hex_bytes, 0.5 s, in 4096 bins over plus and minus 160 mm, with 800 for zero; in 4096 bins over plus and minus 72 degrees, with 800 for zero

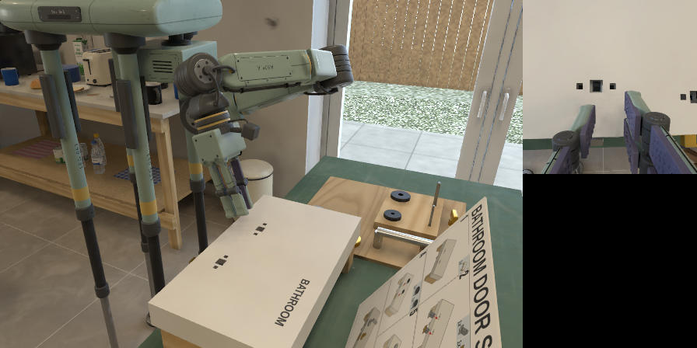R -42 363 647, 30 92 -25, -47 -9 -88, 26. Base. Camera 529, 0 42 91, 100 1 0

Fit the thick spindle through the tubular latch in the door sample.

BE127896C7F8815800C8E800800800
